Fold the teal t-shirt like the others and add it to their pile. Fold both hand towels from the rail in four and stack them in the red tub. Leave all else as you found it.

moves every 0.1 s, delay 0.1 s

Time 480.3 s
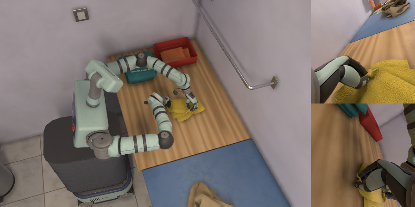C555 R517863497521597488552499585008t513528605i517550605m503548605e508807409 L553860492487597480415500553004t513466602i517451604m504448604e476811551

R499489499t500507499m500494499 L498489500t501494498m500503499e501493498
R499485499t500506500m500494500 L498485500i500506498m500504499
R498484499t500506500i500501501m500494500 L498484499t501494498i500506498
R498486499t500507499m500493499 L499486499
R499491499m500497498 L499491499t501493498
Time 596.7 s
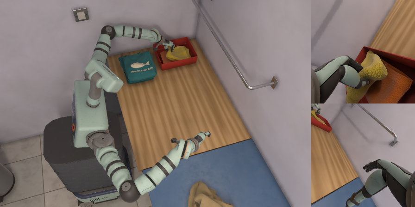C555 R554808408523595521571469563081t512490603i518589604m503590605e470787339 L524844604512598514401513491005t509471604i518455605m503452606e425787587

L492505497500500502500
L492505497499500503500
L492505497
L492505497499500502500
L493504497500500502500
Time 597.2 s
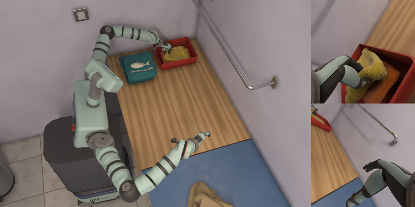C555 R554808408523595521571469563081t512490603i518589604m503590605e470787339 L520848603508599513401509491005t509471604i518455605m503452606e423788587

L495501498500500502500
hold
hold
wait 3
L500499499
hold
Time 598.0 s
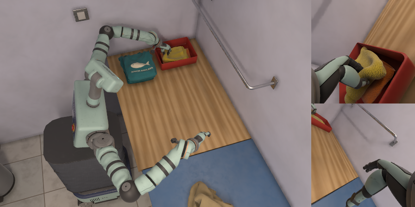C555 R554808408523595521571469563081t512490603i518589604m503590605e470787339 L518850602505599512401506491005t509471604i518455605m503452606e422788588

hold
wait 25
L500500499
L501503500
L502503500t505478491i499513494m501508496
L501501500t504490497i500503498m501503498
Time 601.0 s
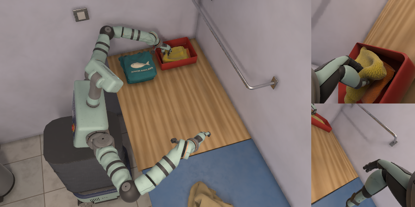C555 R554808407523595521571469563081t512490603i518589604m503590605e470787339 L519851602505599512401506491005t509471604i518455605m503452606e423788587

L500500500t503503500i500493500m501495500
Lt503504500i499492500m501494499
L499498500500500499500t503504500i499493500
Lt503503500i499495500m500497500
L499499499i500499500m500499500
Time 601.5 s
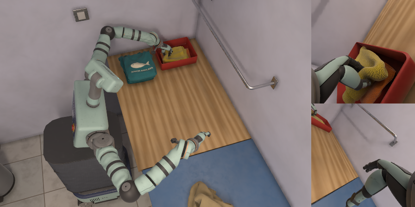C555 R554808407523595521571469563081t512490603i518589604m503590605e470787339 L520851602506599512401507491016t512475605i518447605m504446605e424788587

L499498499t502503500i500498500m500498500
L499496499t501505500i501498500m500497500
L499494499
L499491500t499505500i500494500m500494500e503495498
L499488500t499501500i500497500m500498500
